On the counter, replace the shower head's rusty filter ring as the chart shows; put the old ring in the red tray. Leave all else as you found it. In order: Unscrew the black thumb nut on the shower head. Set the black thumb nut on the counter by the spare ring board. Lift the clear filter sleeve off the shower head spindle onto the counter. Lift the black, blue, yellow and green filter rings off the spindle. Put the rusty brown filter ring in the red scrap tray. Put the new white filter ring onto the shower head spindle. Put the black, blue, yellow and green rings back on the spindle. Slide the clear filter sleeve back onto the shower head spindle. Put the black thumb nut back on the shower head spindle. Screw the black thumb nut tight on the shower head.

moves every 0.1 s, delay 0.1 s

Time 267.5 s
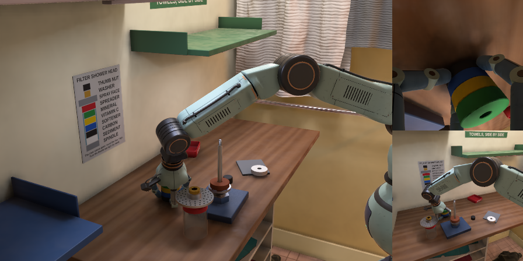C519 R478643513492592539482460590045t500482633i533517647m467517647e561549501

hold
R501502500
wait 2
Rt500499500i510506501m490506501
Rt500499500i512507501m488507501
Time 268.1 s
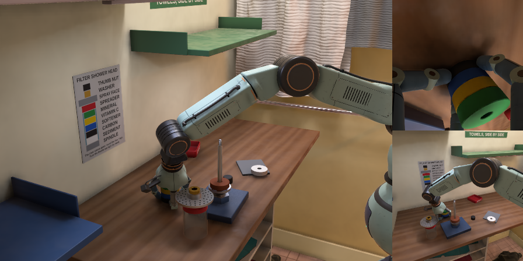C519 R478643513492591540482460590047t500483633i534518647m466518647e561549501

Rt500500501i512507501m488507501
Rt500501500i509505499m491505499
Ri502502499m497502499
Ri499500499m501500499
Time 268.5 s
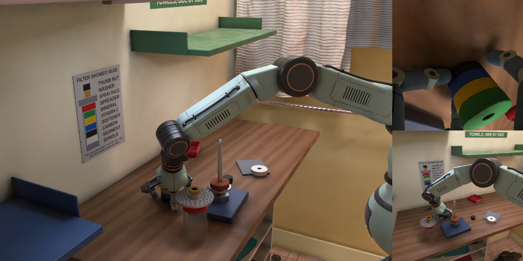C519 R478644513492592539482460590065t500483633i546525647m454525647e561549501

hold
hold
Rm501499500
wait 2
R500495497
R501488493
R502477490i499500500
